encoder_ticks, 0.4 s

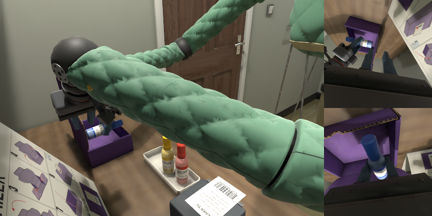R joints 32 45 -46 103 41 -73 28, 790 -282 96, 39 10 -92, -25 97 0, 35. L joints 48 15 -52 87 61 -75 -24, 838 -135 211, 12 -56 -82, 97 25 -2, 26. Torso joints 881. Base. Camera 804 374 451, -31 -85 -42, -93 36 -6
2407,2559,1527,3221,2520,1219,2367,35,2594,2213,1452,3038,2741,1199,1780,26,881,0,0,2048

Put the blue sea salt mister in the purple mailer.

2400,2553,1525,3207,2510,1238,2363,25,2594,2213,1452,3038,2741,1198,1780,26,880,0,0,2048
